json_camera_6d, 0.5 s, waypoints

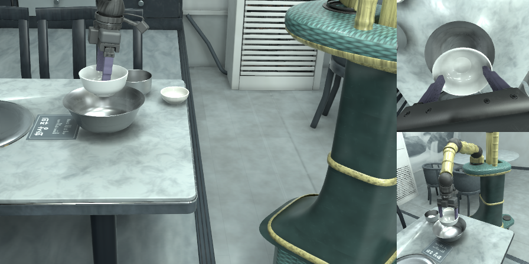R -241 -150 1377, -17 90 40, 29 44 -85, 89. Camera 649, 3 -89 -45
{"arm": {"position": [-0.241, -0.150, 1.377], "rotation": [0.942, 0.031, 0.335, 0.289, 0.437, -0.852], "gripper": 0.089}}

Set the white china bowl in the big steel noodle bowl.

{"arm": {"position": [-0.248, -0.092, 1.412], "rotation": [0.943, 0.033, 0.332, 0.286, 0.437, -0.853], "gripper": 0.097}}
